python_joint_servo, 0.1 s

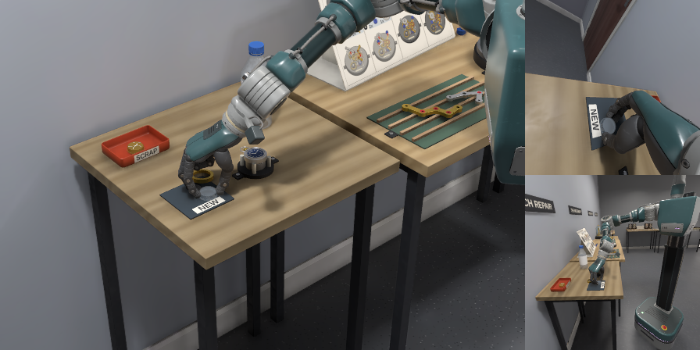R joints 74 54 -102 102 39 -44 62, 570 -181 19, 1 -1 -100, 98 18 1, 26, tips 15 25 124, 24 66 125, 6 65 125, -10 42 56, -22 41 51. Torso joints 671. Base. Camera 275 1134 946, 12 -82 -56, -99 -14 -1
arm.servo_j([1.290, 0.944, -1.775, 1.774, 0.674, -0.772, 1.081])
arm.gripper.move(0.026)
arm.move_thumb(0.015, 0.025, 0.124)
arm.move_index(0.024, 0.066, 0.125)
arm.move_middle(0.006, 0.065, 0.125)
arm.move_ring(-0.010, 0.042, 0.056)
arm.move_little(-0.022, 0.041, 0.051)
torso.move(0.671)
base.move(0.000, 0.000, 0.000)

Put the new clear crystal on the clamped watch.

arm.servo_j([1.295, 0.947, -1.773, 1.780, 0.678, -0.777, 1.079])
arm.gripper.move(0.011)
arm.move_thumb(0.017, 0.037, 0.121)
arm.move_index(0.023, 0.060, 0.124)
arm.move_middle(0.006, 0.061, 0.124)
arm.move_ring(-0.010, 0.044, 0.055)
arm.move_little(-0.021, 0.041, 0.051)
